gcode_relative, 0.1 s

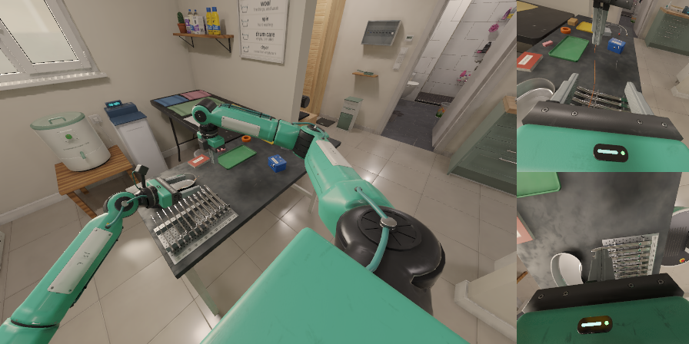R 661 -349 182, 1 0 -100, -100 -5 -1, 0. L 622 -208 170, 10 -95 -30, -99 -10 0, 81. Camera 116 -62 614, 54 -54 -65, -71 -71 0

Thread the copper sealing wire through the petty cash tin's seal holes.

G4 P0
